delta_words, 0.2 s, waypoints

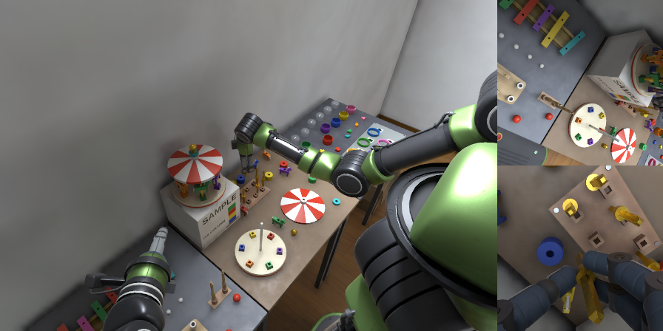R -13 829 841, 2 100 -6, 27 -7 -96, 3, tips 0 -10 144, 12 10 146, -12 10 146. L -175 544 276, -20 81 55, 16 -52 84, 126, tips 0 75 145, 12 -74 147, -12 -74 147. Base. Camera 934, 0 70 72, 100 0 0

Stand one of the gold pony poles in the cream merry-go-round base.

R up 7 tipaway 0 close 3t500507497i500494498m500494498 L up 8 tipaway 0 B500500500
